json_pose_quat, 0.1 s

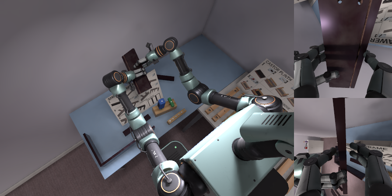R 673 -17 439, 34 70 -63, 12 -69 -71, 33, tips 0 -26 146, 12 24 146, -12 24 146. L 628 14 414, 15 -71 -69, 34 69 -64, 92, tips 0 60 145, 12 -49 146, -12 -49 146. Base. Camera 197 271 1195, 33 -25 -91, -59 -81 1
{"right": {"position": [0.673, -0.017, 0.439], "rotation": [0.392, -0.902, 0.012, -0.182], "gripper": 0.033, "thumb": [0.000, -0.026, 0.146], "index": [0.012, 0.024, 0.146], "middle": [-0.012, 0.024, 0.146]}, "left": {"position": [0.628, 0.014, 0.414], "rotation": [0.134, 0.131, 0.911, -0.368], "gripper": 0.092, "thumb": [0.000, 0.060, 0.145], "index": [0.012, -0.049, 0.146], "middle": [-0.012, -0.049, 0.146]}, "base": [0.000, 0.000, 0.000]}

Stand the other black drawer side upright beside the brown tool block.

{"right": {"gripper": 0.023, "thumb": [0.000, -0.020, 0.146], "index": [0.012, 0.021, 0.146], "middle": [-0.012, 0.019, 0.146]}, "left": {"position": [0.628, 0.015, 0.414], "rotation": [0.135, 0.131, 0.910, -0.368], "gripper": 0.077, "thumb": [0.000, 0.009, 0.137], "index": [0.012, -0.008, 0.138], "middle": [-0.012, -0.011, 0.139]}}
